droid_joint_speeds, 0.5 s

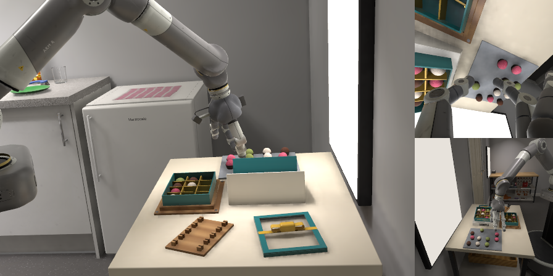R joints 3 43 14 87 -26 44 -76, 744 85 91, 25 3 -97, 13 99 7, 40, tips 0 -33 176, 30 124 157, 0 30 178, -30 124 157. Torso joints 685. Base. Camera 167 -1112 515, 36 89 -28, 91 -40 -9

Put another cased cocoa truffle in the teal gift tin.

[0.13, 0.55, 0.19, -0.95, -0.12, 0.38, -0.80, 0.74, 0.000, 0.000, 0.000, 0.000, 0.000, 0.000, 0.000, 0.000, 0.000, 0.000, 0.000, 0.000, 0.000, 0.000, 0.000, 0.000]
